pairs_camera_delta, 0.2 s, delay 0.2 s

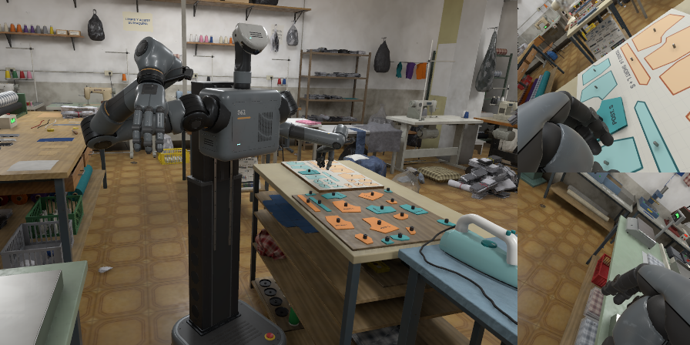R -238 -73 885, -4 96 28, 13 28 -95, 96, tips 17 -13 122, 29 106 123, 6 107 125, -18 107 121. L 347 -34 1972, -6 95 29, 48 28 -83, 28, tips 17 -25 123, 25 -69 125, 6 -69 124, -13 -40 67. Base. Camera 583, 4 -96 -28

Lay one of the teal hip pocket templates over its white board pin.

R: position x=+0 y=+0 z=+0 | L: position x=+56 y=+25 z=-77 rotation rx=-1.0 ry=+13.4 rz=+4.0 thumb thumb_x=+0 thumb_y=+0 thumb_z=+0 index index_x=+0 index_y=+0 index_z=+0 middle middle_x=+0 middle_y=+0 middle_z=+0 ring ring_x=+0 ring_y=+0 ring_z=+0 | base forward=+0 left=+0 turn_left=+0.0
